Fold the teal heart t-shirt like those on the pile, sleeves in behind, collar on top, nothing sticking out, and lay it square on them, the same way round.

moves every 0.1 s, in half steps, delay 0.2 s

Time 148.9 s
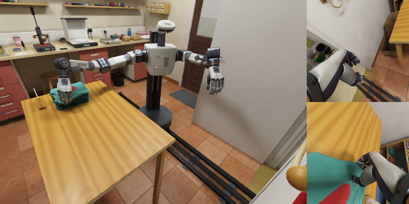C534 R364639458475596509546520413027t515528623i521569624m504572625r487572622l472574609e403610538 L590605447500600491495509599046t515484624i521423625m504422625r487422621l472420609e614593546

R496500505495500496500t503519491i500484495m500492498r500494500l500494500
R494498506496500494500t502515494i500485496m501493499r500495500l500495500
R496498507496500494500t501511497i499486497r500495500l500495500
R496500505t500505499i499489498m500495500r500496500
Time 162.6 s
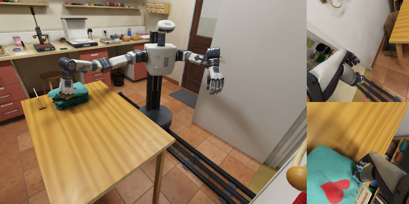C534 R362636461447579531536555424003t518536625i522555626m507554626r487548622l472549609e408607532 L590605447500600491495509599046t515484624i521423625m504422625r487422621l472420609e614593546

R507502490504498506500
R504500493505498504500
R504500495503500503500
Rm498487493
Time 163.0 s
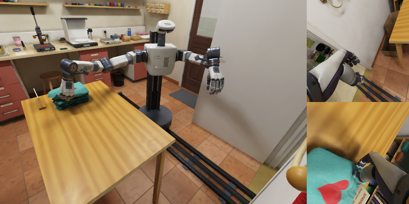C534 R364636459443575533534558426003t519536625i522555626m507554626r487548622l472549609e411606530 L590605447500600491495509599046t515484624i521423625m504422625r487422621l472420609e614593546

hold
hold
hold
R499500502492502491500t503540479i497476489m500488494
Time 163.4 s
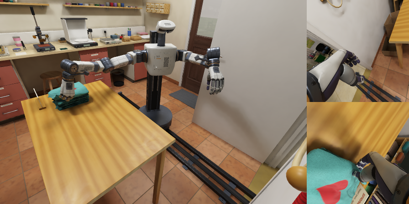C534 R364636458442574534533560427003t518536625i522555626m506554626r487548622l472549609e412605529 L590605447500600491495509599046t515484624i521423625m504422625r487422621l472420609e614593546

R497500501487502483500t500524489i498489494m500498497r500509501l498506501
R495502503480502477500t498497498i499510499m500512499r499521501l498519501
R497502503474500475500t497482500i500520500m500521500r499526500l500526500
R497500503474500477500t498479500i500519499m500519500r501518499l501519499
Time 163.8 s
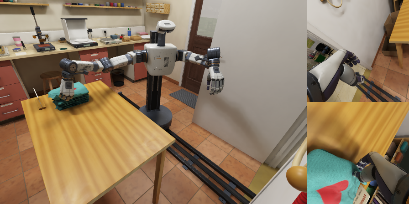C534 R364636458445577532535556425003t518536625i522556626m504554626r487548622l472550609e411606530 L590605447500600491495509599046t515484624i521423625m504422625r487422621l472420609e614593546

R497500501476500478500t499483500r501509499
R500502500479500479500t500494500i500503500m500503500r501503499l501504499
R501502498483500482500t500500501
R501502498485500487500t500501500i500498500m500499500e481506521
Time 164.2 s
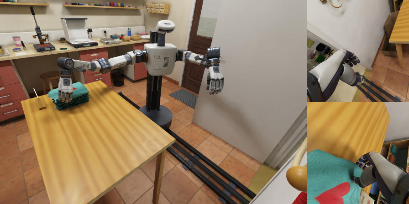C534 R364637458461591515543533416043t515518624i521576625m504576625r487574622l472575610e404610537 L590605447500600491495509599046t515484624i521423625m504422625r487422621l472420609e614593546

R501500498487500489500l500501500
R501500498490500491500t500501500
R501500496494500494500
R501500496496500494500
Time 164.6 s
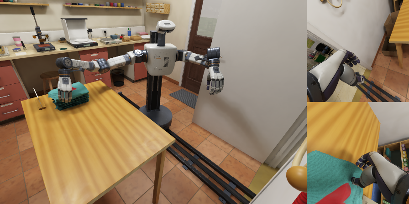C534 R365637457471596504546518413043t515518624i521575625m504576625r487575621l472578609e400612542 L590605447500600491495509599046t515484624i521423625m504422625r487422621l472420609e614593546

R501500496495500496500
R503500499497500497500
R503500499497500497500
R501500498
